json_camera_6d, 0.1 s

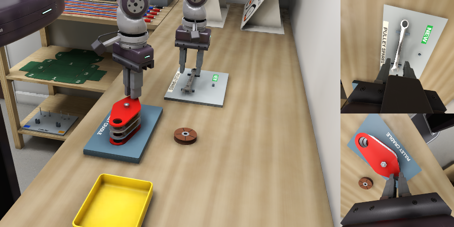R -93 -55 908, -5 85 52, -72 -39 57, 12. L 60 -132 1091, -5 85 52, 98 15 -16, 38. Base. Camera 517, 4 -85 -52
{"right": {"position": [-0.093, -0.055, 0.908], "rotation": [-0.689, 0.345, -0.637, -0.723, -0.390, 0.571], "gripper": 0.012}, "left": {"position": [0.060, -0.132, 1.091], "rotation": [0.216, -0.499, 0.839, 0.975, 0.154, -0.159], "gripper": 0.038}, "base": [0.000, 0.000, 0.000]}

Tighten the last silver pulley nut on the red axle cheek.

{"right": {"position": [-0.091, -0.054, 0.908], "rotation": [-0.961, 0.105, -0.256, -0.273, -0.506, 0.818], "gripper": 0.000}, "left": {"position": [0.060, -0.132, 1.091], "rotation": [0.216, -0.500, 0.839, 0.975, 0.154, -0.159], "gripper": 0.038}, "base": [0.000, 0.000, 0.000]}
